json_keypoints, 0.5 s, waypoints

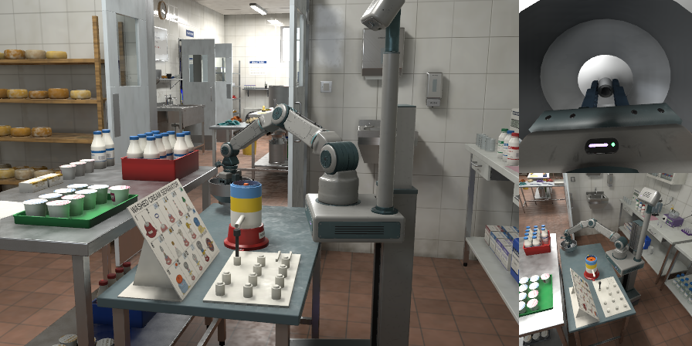R 491 -506 67, 0 0 -100, -62 -78 0, 25. Base. Camera 324 1827 609, 1 -98 -18, -100 -1 0
{"arm": {"points": [491.3, -505.0, 187.0, 505.5, -487.9, 66.9, 477.2, -523.2, 67.1]}, "base": [0.0, 0.0, 0.000]}

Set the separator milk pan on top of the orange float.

{"arm": {"points": [461.3, -351.5, 312.8, 467.5, -344.0, 192.8, 454.9, -359.7, 192.8]}}
